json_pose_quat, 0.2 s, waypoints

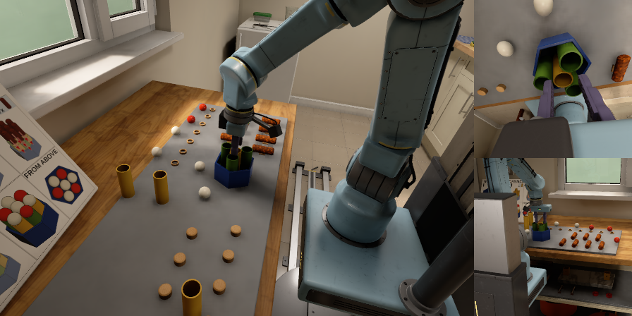R 399 14 112, 2 -1 -100, 0 -100 1, 36. Base. Camera 290 569 495, 15 -80 -59, -97 -24 8
{"arm": {"position": [0.399, 0.014, 0.112], "rotation": [0.005, 1.000, -0.002, 0.008], "gripper": 0.036}, "base": [0.000, 0.000, 0.000]}

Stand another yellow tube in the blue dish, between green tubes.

{"arm": {"position": [0.406, 0.023, 0.124]}}
